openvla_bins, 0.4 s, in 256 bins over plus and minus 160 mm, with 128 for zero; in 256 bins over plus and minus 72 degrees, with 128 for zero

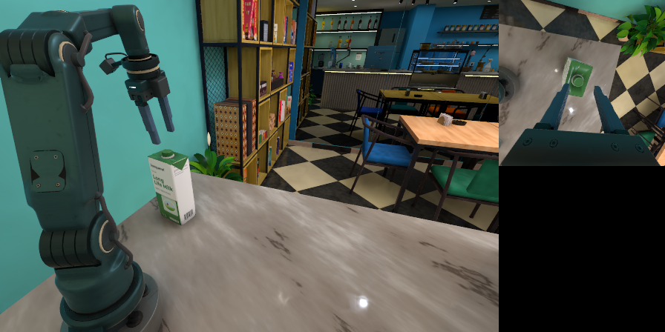R -211 -81 555, 2 77 64, 33 -61 72, 48. Camera 1406, 0 -89 -45

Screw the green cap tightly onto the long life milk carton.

129 112 120 150 129 126 153
